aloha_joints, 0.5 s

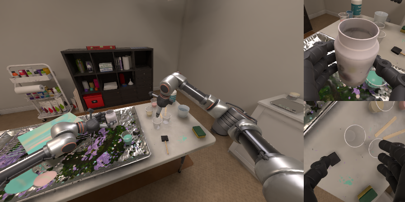R joints 73 32 -55 86 -121 96 -107, 673 -179 234, 37 5 -93, 80 -52 29, 80, tips 0 -50 145, 23 48 147, 0 48 147, -23 48 147. L joints 51 54 -65 115 59 -20 98, 663 146 212, 57 -76 -31, -80 -60 0, 54, tips 0 37 145, 23 -33 146, 0 -35 147, -23 -34 147. Torso joints 541. Base. Camera 138 -17 653, 83 -16 -53, -19 -98 0
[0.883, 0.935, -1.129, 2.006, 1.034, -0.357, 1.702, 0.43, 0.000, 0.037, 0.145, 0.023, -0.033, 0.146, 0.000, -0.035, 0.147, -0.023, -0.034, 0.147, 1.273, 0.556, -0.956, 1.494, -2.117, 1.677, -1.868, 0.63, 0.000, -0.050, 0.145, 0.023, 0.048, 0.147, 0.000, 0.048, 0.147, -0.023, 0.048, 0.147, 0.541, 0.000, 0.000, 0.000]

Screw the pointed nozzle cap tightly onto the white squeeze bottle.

[0.885, 0.937, -1.132, 2.004, 1.042, -0.352, 1.696, 0.31, 0.000, 0.014, 0.139, 0.023, -0.021, 0.144, 0.000, -0.022, 0.144, -0.023, -0.021, 0.144, 1.275, 0.552, -0.958, 1.491, -2.119, 1.678, -1.868, 0.63, 0.000, -0.050, 0.145, 0.023, 0.048, 0.147, 0.000, 0.048, 0.147, -0.023, 0.048, 0.147, 0.541, -0.001, 0.007, 0.002]
